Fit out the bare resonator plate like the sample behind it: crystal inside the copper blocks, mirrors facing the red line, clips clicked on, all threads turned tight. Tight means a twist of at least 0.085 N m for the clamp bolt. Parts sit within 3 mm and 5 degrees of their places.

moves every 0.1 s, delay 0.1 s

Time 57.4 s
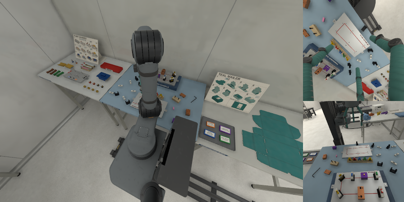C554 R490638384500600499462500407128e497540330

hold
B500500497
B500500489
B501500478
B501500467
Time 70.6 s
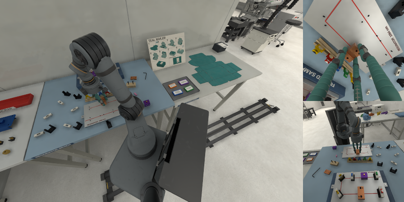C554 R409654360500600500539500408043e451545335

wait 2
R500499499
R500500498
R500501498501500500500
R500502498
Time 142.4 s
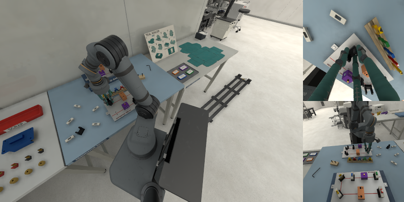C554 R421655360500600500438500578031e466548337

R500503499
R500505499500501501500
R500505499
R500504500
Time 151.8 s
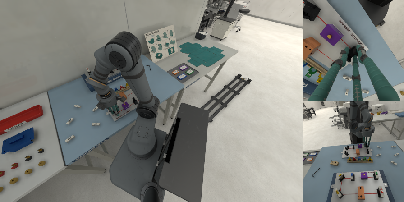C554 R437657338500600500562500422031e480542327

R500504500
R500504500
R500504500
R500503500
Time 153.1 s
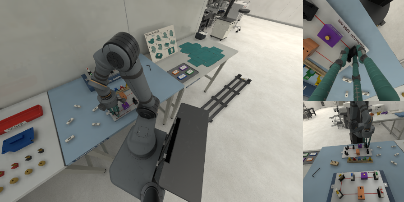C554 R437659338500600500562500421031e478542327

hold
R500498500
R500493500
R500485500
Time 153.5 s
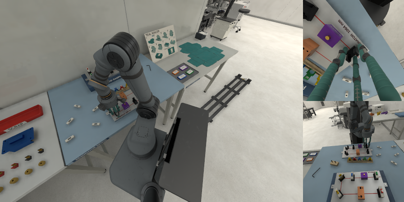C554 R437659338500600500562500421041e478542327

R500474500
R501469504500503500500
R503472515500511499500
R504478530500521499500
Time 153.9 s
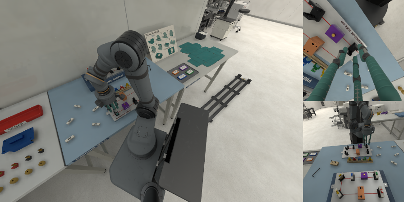C554 R437648339499600500560501420041e485540325

R505485545500532500500
R508490555500540500500
R509494560500543499500
R509498562500544499500
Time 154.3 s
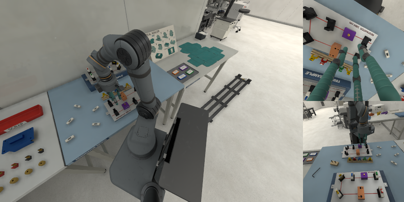C554 R439641357499600500520500402041e486541329

R508501562501544500500
R508503562502543500500
R509505560501542499500
R508507555501539500500
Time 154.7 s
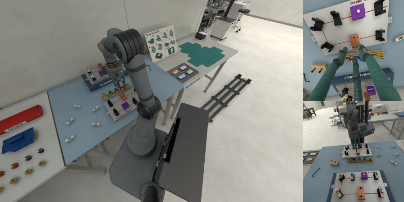C554 R443641384500600499455499411041e480545342

R506508544502531500500
R505507531502522500500e497512520
R502506518502512500500e500509512
R501505509502506500500
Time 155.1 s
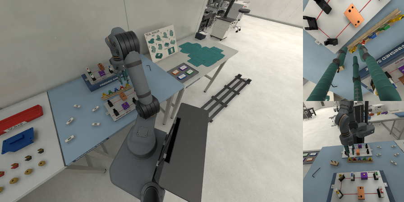C554 R446644403500600498419499442041e476551355

hold
hold
hold
hold
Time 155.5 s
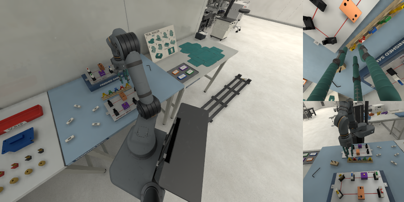C554 R446645405500600500416500446041e476552357

hold
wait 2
R500506501500499500481
R500512502
R500519502
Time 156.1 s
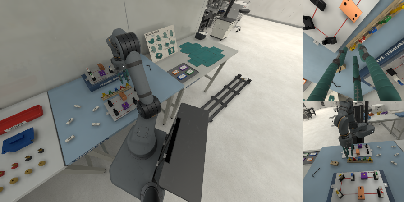C554 R446646406500600500416500445040e476552357

R500521501
R500516500
R500509500
R500504500
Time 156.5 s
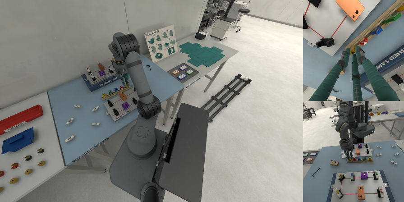C554 R446654406500600500416500445022e475555359

hold
hold
R500500500500500500478
hold
hold
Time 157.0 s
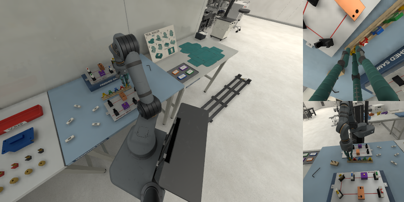C554 R446655406500600500416500445022e475555360

hold
hold
hold
hold
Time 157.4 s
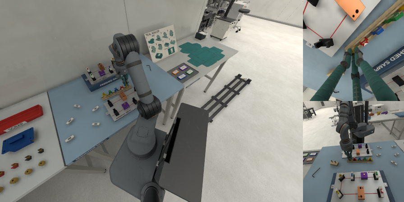C554 R446655406500600500416500445011e475555360

hold
R500499500
R500494500
R500487500
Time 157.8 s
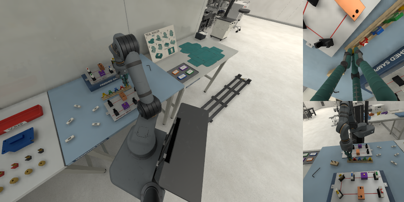C554 R446655406500600500416500445010e475555360

R503479497500505500500
R507473494500512500500
R514473489499523500500
R520478485499534500500
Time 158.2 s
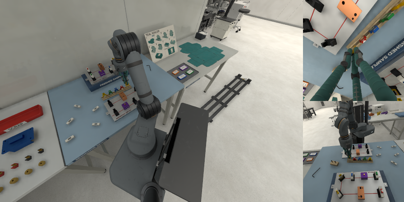C554 R447646405500600501412500453010e477551356

R523484482499540500500
R525488481499542500500
R525492481499543500500
R525496480499544499500
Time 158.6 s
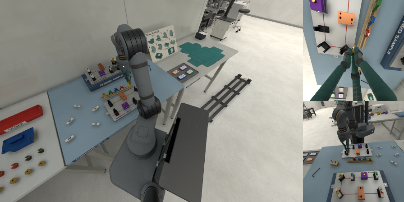C554 R457638398499600501400499509010e485545347

R525498480499544499500e517494482
R524499481499544500500
R525500481499544501500
R525502481499544500500
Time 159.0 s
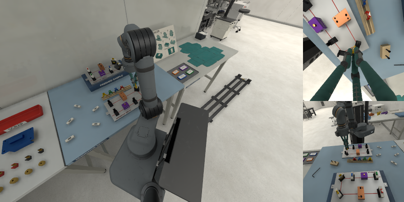C554 R468637389500600501428499570010e492542337

R524503481499542499500
R522504482499540500500
R518505486499533500500
R514505489499524499500
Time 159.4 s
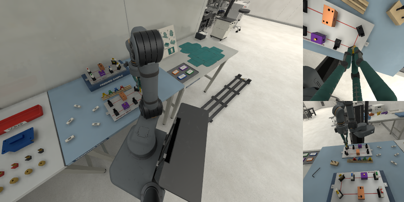C554 R479638381499600500485500599010e497540328

R508505493499514499500
R504504497500507500500
R501502499500503500500
hold
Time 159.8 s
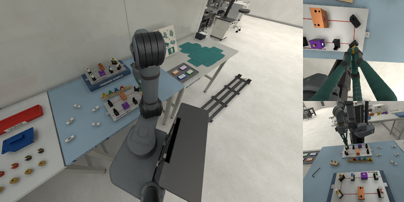C554 R483640378499600500511500599010e498540325

R500500500
hold
hold
hold
hold
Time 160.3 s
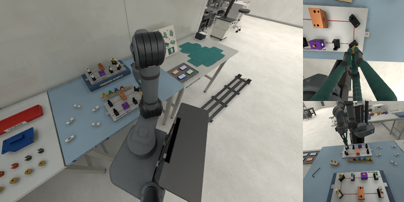C554 R483640378499600500511500599010e498540326

R500501500
R500502501500501499500
R501503501
R501504501
R501505501
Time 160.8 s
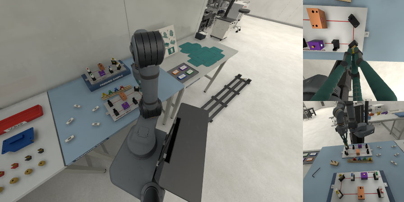C554 R484641378500600500512500599010e498540326

R500505501
R499504500
R500504500
R500505500
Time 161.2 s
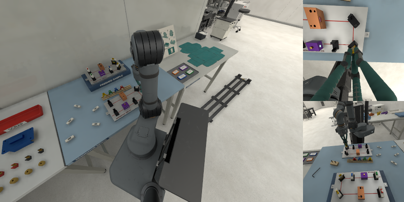C554 R483643378500600500512500599010e497540327

R500505500
R500505500
R500505500
R500505500
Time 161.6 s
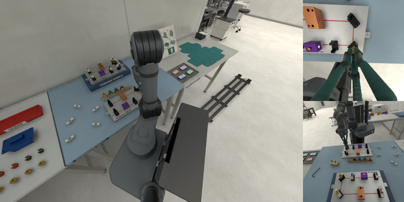C554 R484646378500600499512501599010e497540329

R500505500
R500505500
R500504500
R500504500
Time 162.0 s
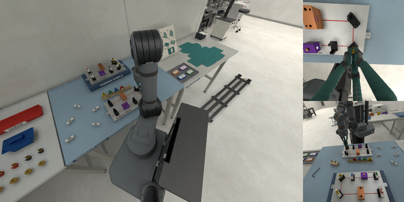C554 R484648378500600500512500599010e496540330

R500505500e502500504
R500504500e502500504
R500502500e501500501
Re501501500
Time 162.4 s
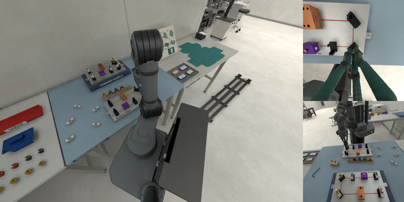C554 R483650378500600499512501599010e497540332

hold
hold
R500500500
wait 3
R500500500500500500512
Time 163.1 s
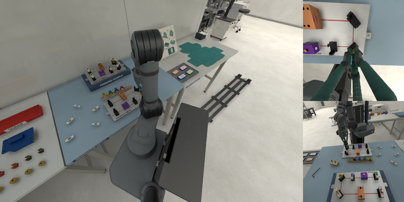C554 R483649378500600500512500599010e497540331

hold
hold
hold
hold
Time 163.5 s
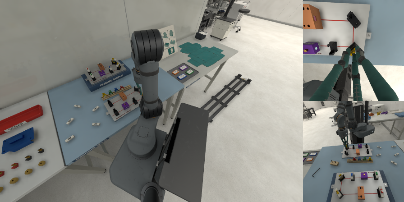C554 R483649378500600500512500599022e497540331

hold
R500499500
R500494500
R499488501
R496485501500496500500
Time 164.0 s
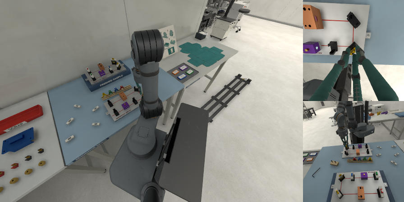C554 R483647378500600500512500599022e497540330

R491486502500490499500
R482489506500479499500
R472492508500469500500
R465494510500462500500
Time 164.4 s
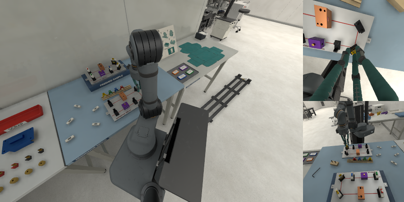C554 R477642380501600500488500599022e496540329

R461495511500457500500
R460497512500455500500
R460498512500455501500
R460499512500455501500
